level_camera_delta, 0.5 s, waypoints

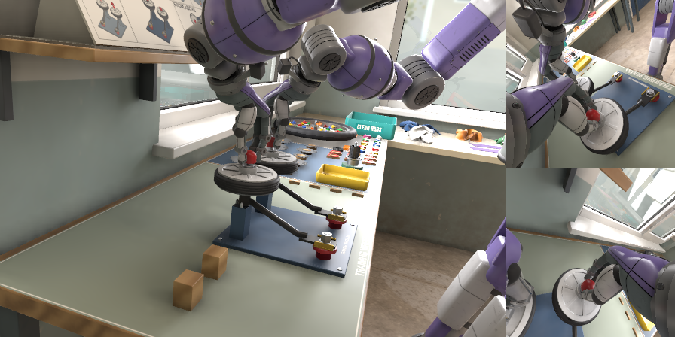R 59 175 861, -1 100 0, -52 -1 86, 18, tips 15 28 125, 23 62 126, 6 61 126, -10 43 56. L 10 179 718, 0 100 0, -54 0 -84, 18, tips 14 -30 124, 24 -64 125, 6 -63 125, -10 -43 56. Base. Camera 349, 3 27 96, 99 -10 0

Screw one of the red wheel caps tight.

R501504499500470500506t500497500i500504500m500503500r500500500 L501500499499470500506t500503500i500497500m500497500r500500500
